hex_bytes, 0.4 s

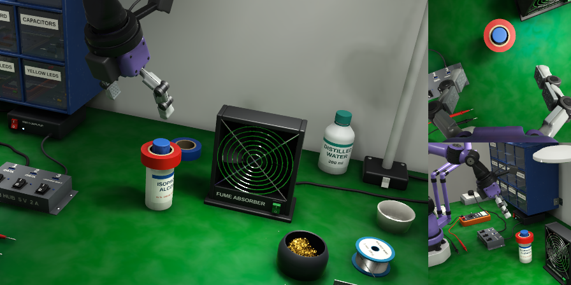R -77 301 668, 23 90 37, 85 0 -53, 82. Camera 497, 4 46 88, 100 -9 0

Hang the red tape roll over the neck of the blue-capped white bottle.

done
